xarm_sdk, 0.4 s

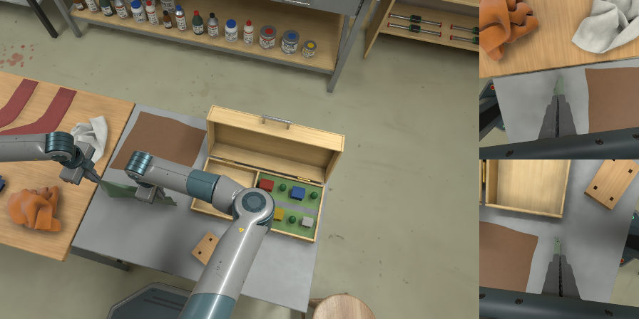R 543 10 148, 0 0 -100, -100 0 0, 2. L 544 253 149, 0 0 -100, 100 0 0, 2. Base. Camera 268 -339 1265, 39 10 -92, 25 -97 0
right.set_servo_cartesian([543.5, 10.3, 148.1, 179.8, 0.0, -90.3])
right.set_gripper_position(13)
left.set_servo_cartesian([543.7, 253.2, 148.9, -179.9, 0.0, 89.9])
left.set_gripper_position(13)
base.move(0.0, 0.0, 0.0)

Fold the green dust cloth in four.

right.set_servo_cartesian([502.3, 10.5, 102.0, 179.7, 0.0, -90.3])
right.set_gripper_position(12)
left.set_servo_cartesian([502.8, 253.6, 103.3, -180.0, 0.1, 89.9])
base.move(-0.1, 0.1, 0.0)
